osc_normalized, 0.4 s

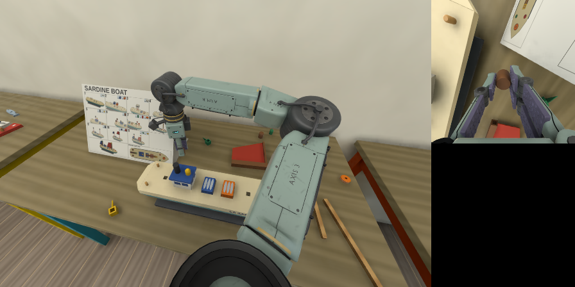R 613 234 902, 0 1 -100, 93 37 0, 22. Base. Head 12 44. Camera 236 17 1334, 70 15 -70, 21 -98 0

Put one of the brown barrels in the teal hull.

[-0.403, 0.235, 0.344, 0.003, -0.003, 0.179, 1.00, 0.000, 0.000, 0.000, 0.000, 0.000]
